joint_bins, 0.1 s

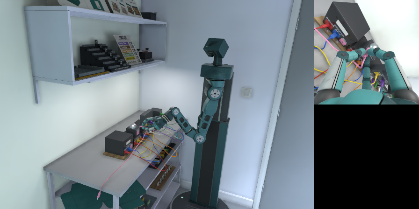R joints 67 5 136 22 -90 68, 263 -428 1033, 10 -91 -40, -86 -28 43, 6, tips 0 -12 152, 9 5 151, -10 6 151. Torso joints 674. Base. Camera 1622 228 1671, -88 -37 -30, -39 92 4

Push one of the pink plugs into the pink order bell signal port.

128 128 128 128 128 128 0 128 128 128 128 128 128 128 128 128 128 111 128 128
